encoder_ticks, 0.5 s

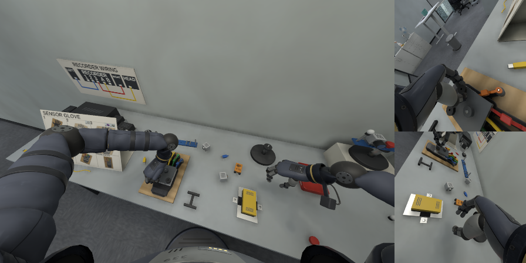R joints 61 97 -93 127 92 -28 -31, 341 -329 143, 0 0 -100, 64 77 -1, 30, tips 15 24 125, 24 70 125, 7 70 125, -10 40 66, -21 39 60. L joints 75 30 -109 96 88 -99 -157, 396 200 66, -1 0 -100, 68 -73 0, 18, tips 15 -30 124, 23 -62 125, 6 -63 125, -10 -43 56, -22 -41 51. Torso joints 799. Base. Head 0 48. Camera 130 0 689, 67 0 -74, 0 -100 0
2737,3155,985,3495,3093,1730,1701,30,15,24,125,24,70,125,7,70,125,-10,40,66,-21,39,60,2900,2388,804,3139,3049,916,262,18,15,-30,124,23,-62,125,6,-63,125,-10,-43,56,-22,-41,51,799,0,0,2048,2048,2593

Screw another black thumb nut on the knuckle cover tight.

2737,3155,985,3495,3093,1730,1701,30,15,24,125,24,69,125,7,70,125,-10,40,65,-22,40,59,2896,2391,810,3135,3055,918,277,30,15,-25,124,24,-69,125,6,-70,126,-10,-42,57,-21,-40,53,799,0,0,2048,2048,2593
